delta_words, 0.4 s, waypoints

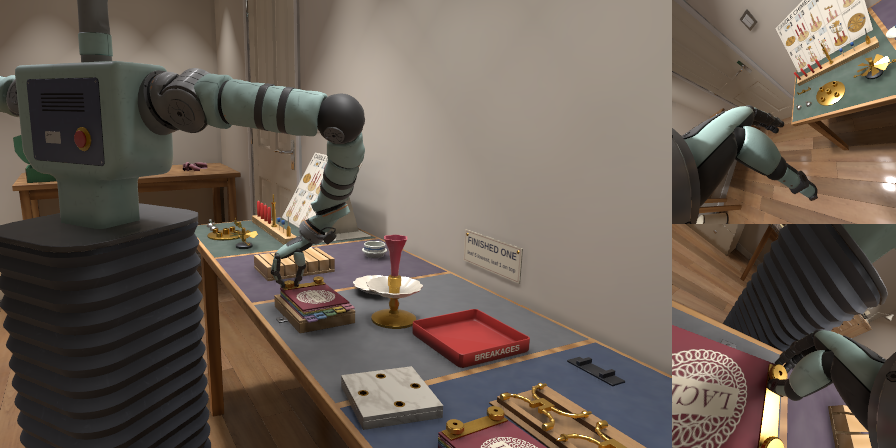R -110 423 1208, 0 100 -1, -100 0 0, 17, tips 11 24 104, 18 54 105, 4 54 106. L -680 183 1726, 0 100 0, -49 0 -87, 81, tips 13 10 103, 18 -89 104, 3 -90 105. Base. Camera 1289, 0 23 97, 100 0 0

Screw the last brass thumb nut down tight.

R right 1 up 1 near 1 cw 33 close 15t504520494i499487496m500493497 L left 1 near 1 B500500500
